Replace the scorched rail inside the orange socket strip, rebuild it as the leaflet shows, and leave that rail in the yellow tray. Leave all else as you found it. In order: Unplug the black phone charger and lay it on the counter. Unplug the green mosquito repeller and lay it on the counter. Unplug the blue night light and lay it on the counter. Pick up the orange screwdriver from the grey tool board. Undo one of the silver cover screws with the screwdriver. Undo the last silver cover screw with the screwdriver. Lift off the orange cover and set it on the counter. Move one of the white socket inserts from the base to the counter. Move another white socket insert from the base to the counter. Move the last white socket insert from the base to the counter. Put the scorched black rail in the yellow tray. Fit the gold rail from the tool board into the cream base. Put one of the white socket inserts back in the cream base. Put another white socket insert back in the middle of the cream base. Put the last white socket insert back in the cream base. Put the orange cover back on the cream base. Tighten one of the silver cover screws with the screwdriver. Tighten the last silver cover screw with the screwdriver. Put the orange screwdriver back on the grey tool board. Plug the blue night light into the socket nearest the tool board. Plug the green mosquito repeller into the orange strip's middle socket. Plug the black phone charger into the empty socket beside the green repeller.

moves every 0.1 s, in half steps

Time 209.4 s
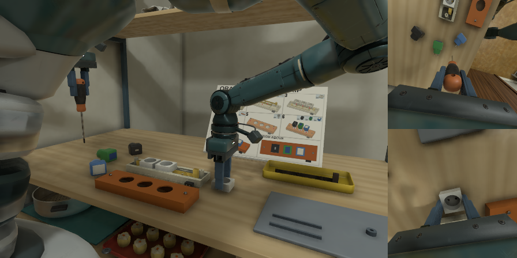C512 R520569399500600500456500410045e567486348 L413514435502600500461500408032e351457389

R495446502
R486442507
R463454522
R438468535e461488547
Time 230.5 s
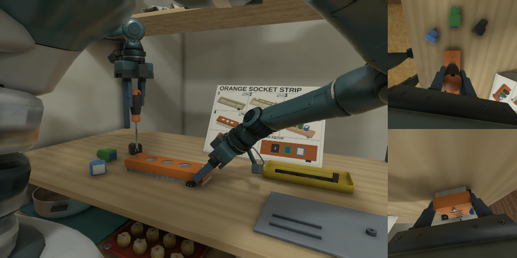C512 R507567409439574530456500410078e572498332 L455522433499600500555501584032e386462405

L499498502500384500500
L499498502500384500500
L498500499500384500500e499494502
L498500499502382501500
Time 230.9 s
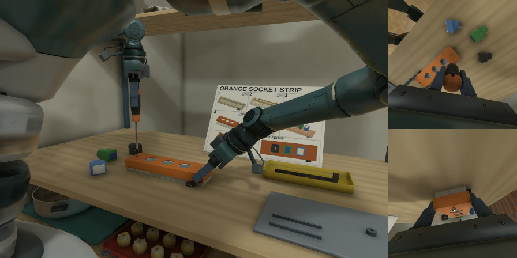C512 R507567409439574530456500410078e572497332 L455522434499600499473501596032e386461405

L498500499502382501500
L500502500500384500500e494500498
L500498500501382498500
L500498500501382498500e498490499
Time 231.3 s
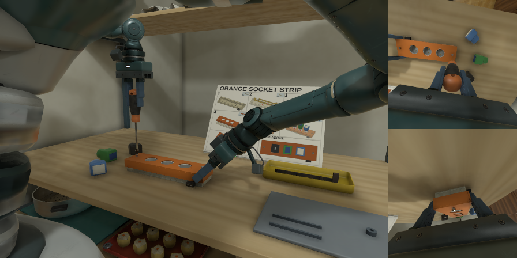C512 R507567409439574530456500410078e572497332 L455522434500600499409500542032e386461404

L498500499500382500500
L501500498500384500500
L501498498500382500500
L501500498500384500500e498490499
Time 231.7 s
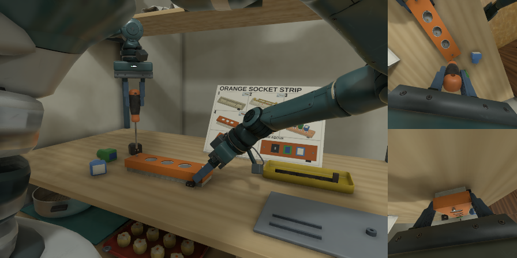C512 R507567409439574530456500410078e572497332 L455522433501600499409500459032e385460404

L500500500500382500500
L500500500500390500500
L498510499500430500500
L500518500502482501500
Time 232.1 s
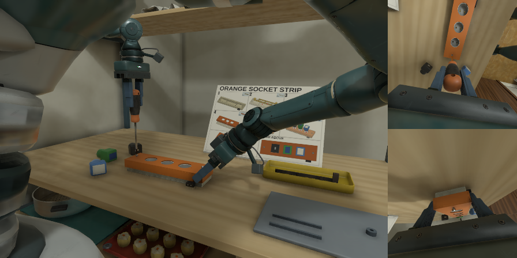C512 R507567409439574530456500410078e572497332 L455523433501600499459500409032e385459404

L500514500500544500500
L500506500500592500500e502504501
L499504502500616500500
L499504502500622500500
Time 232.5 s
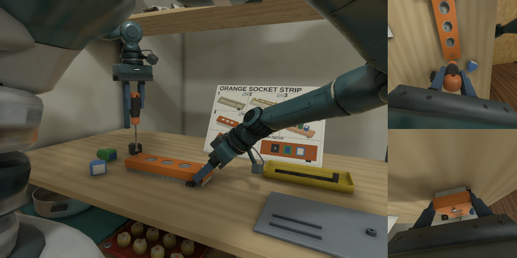C512 R507567409439574530456500410078e572497332 L455524433501600499418500442032e385460404

L499504502500622500500e502506501
L499504502500620500500
L501504503500620500500
L502504501500620500500e508500501
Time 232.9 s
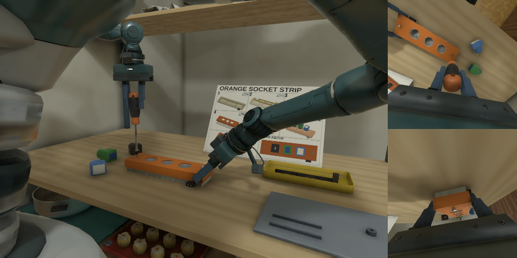C512 R507567409439574530456500410078e572497332 L455524433500600498404501526032e386462404

L502504501500620500500
L502504501500620500500
L502504501500620500500e500504500
L500504500501622498500
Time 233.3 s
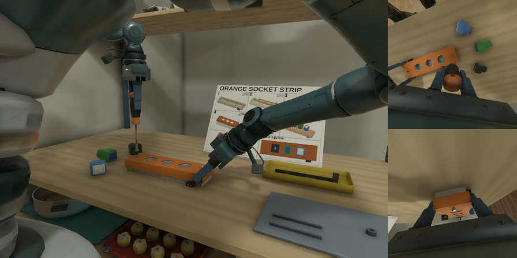C512 R507567409439574530456500410078e572497332 L455524433498600499458501591032e387462405

L500504500501622498500
L502504501500620500500e498502499
L502504501500620500500
L502504501500620500500e500498500
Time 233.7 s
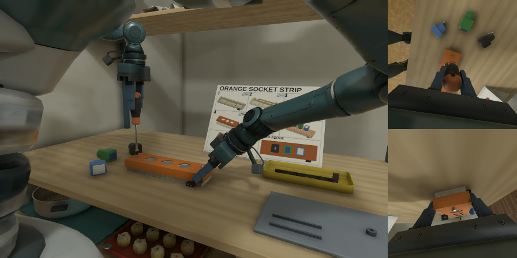C512 R507567409439574530456500410078e572497332 L455524433498600500543501590032e387462405

L500504500499620497500
L500504500499620497500
L501504498500622500500e492504499
Re499502497 L501504498500622500500
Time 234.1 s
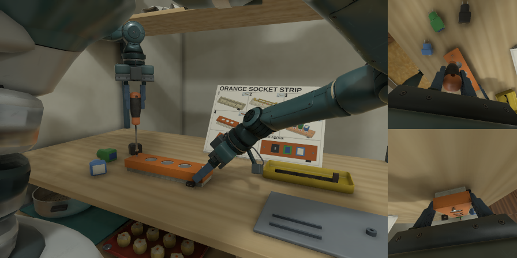C512 R507567409439574530456500410078e572497332 L455524433499600501597501525032e386463405

L500504500498620499500e492502499
L498504499498612499500
L498504499500570500500
R498502499 L501504498500526500500
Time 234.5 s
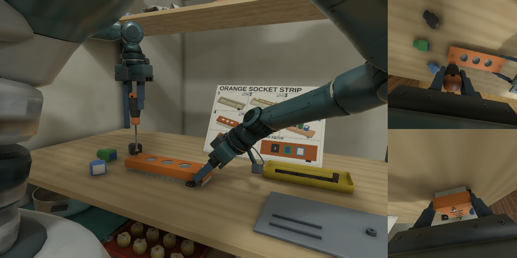C512 R507567409439574530456500410078e572497332 L455524433500600502588501453032e385463404

L500504500
hold
L500502500
L500494500500490500500
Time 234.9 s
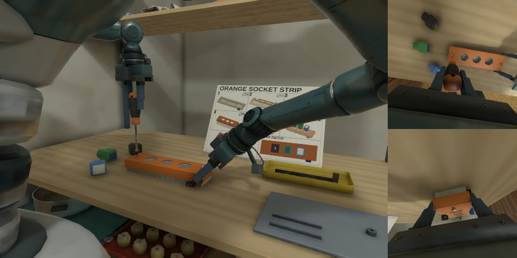C512 R507568409439574530456500410078e572497332 L455524433500600502588501452032e385463404

L500486500500474500500
L500484500500438500500
L502492501500402500500
L502498501500386500500e506494500
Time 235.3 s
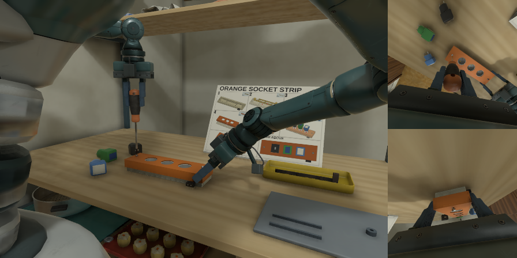C512 R507568409439574530456500410078e572497332 L455522433499600501600501502032e385463404

L500500500500384500500
L499498502500382500500
L501500503500384500500e504500502
L499500502502382501500
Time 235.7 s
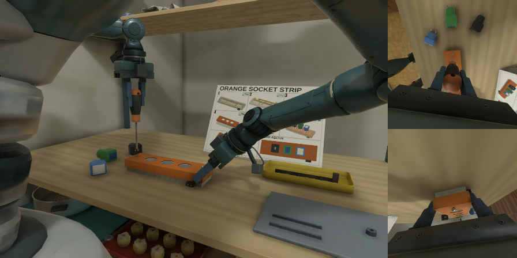C512 R507567409439574530456500410078e571497332 L455522433499600500563501577032e386462405

L500500500502384501500
Re502502501 L498502499500384500500e500498500
L499500502500384500500
L499498502500384500500
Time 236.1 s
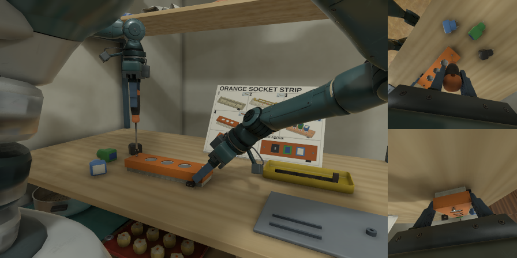C512 R507568409439574530456500410078e571496332 L455522433499600499483501599032e386462405

L500498500500384500500e496498498
L498500499500384500500
L498500499502384501500
L498500499502382501500e496496498
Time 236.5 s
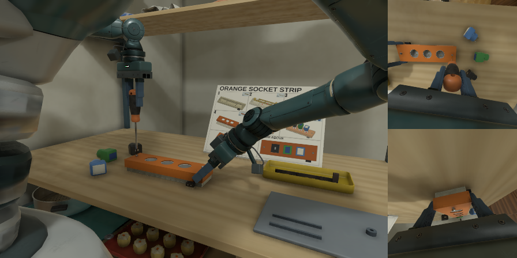C512 R507568409439574530456500410078e571496332 L455522433499600499414500551032e386462405

L500500500500382500500
L500498500501384498500
L500498500501384498500e492496499
L501500498500384500500
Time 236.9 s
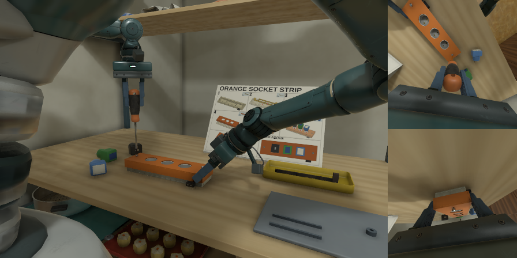C512 R507567409439574530456500410078e571496332 L455522433501600499405501468032e385462404

L501500498500382500500e498494499
L501502498500382500500
L500500500500392500500
L500508500500432500500
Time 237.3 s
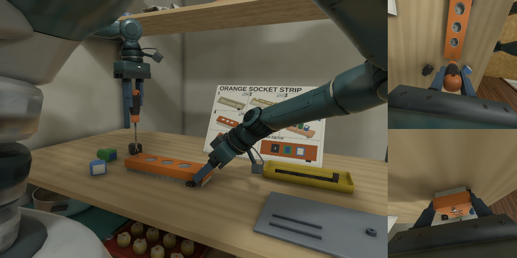C512 R507568409439574530456500410078e571496332 L455522433502600499456500410032e384462404

L500518500502482501500
Re502500501 L500514500500544500500e502500501
L499506502500592500500e500500500
L499504502500614500500
